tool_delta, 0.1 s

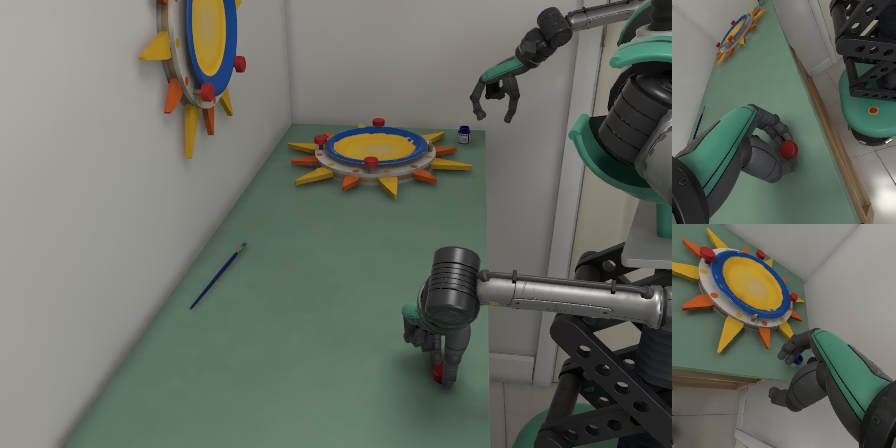R 334 500 1467, 0 100 0, -86 0 52, 43, tips 14 17 124, 24 76 125, 7 76 125, -10 40 66, -21 39 60. L 127 589 721, 0 100 0, -1 0 -100, 21, tips 16 -28 124, 24 -64 125, 6 -64 125, -9 -40 61, -21 -40 55. Base. Camera 603, -1 46 89, 100 3 0

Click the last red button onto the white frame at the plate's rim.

R500500500500500500499t500500500i500501500m500501500r500500499l500500499 L500500497500500500485t501483495i499508498m500509497r499500498l500500498 B500500500
